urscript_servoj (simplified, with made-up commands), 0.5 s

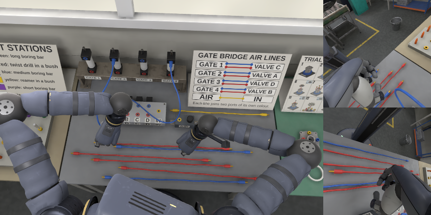R joints 87 52 -106 121 96 -60 -85, 390 -148 105, 38 0 -93, -76 57 -31, 6, tips 17 32 106, 18 63 108, 6 43 74, -10 40 66, -22 39 60. L joints 115 32 -115 118 -60 98 64, 371 189 244, 26 21 -94, 93 -33 18, 6, tips 18 -31 106, 18 -62 107, 6 -43 74, -10 -40 66, -21 -40 59. Torso joints 743. Base. Camera 82 -48 1191, 40 2 -92, 5 -100 0
right: servoj([1.5104, 0.9011, -1.8507, 2.1125, 1.6677, -1.0420, -1.4820])
right: rq_move(238)
right: set_thumb([0.017, 0.032, 0.106])
right: set_index([0.018, 0.063, 0.108])
right: set_middle([0.006, 0.043, 0.074])
right: set_ring([-0.010, 0.040, 0.066])
right: set_little([-0.022, 0.039, 0.060])
left: servoj([2.0056, 0.5608, -2.0021, 2.0547, -1.0461, 1.7018, 1.1253])
left: rq_move(238)
left: set_thumb([0.018, -0.031, 0.106])
left: set_index([0.018, -0.062, 0.107])
left: set_middle([0.006, -0.043, 0.074])
left: set_ring([-0.010, -0.040, 0.066])
left: set_little([-0.021, -0.040, 0.059])
set_torso([0.743])
set_base([0.000, 0.000, 0.0000])

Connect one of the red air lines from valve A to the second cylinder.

right: servoj([1.5377, 0.8829, -1.8853, 1.9471, 1.8247, -1.3656, -1.7666])
right: rq_move(237)
right: set_index([0.017, 0.062, 0.107])
right: set_little([-0.021, 0.039, 0.059])
left: servoj([1.7811, 0.5559, -2.1204, 2.0167, -1.1605, 1.5874, 1.2665])
left: set_thumb([0.017, -0.031, 0.106])
left: set_index([0.017, -0.061, 0.108])
left: set_middle([0.006, -0.043, 0.073])
set_base([0.000, 0.000, 0.0003])
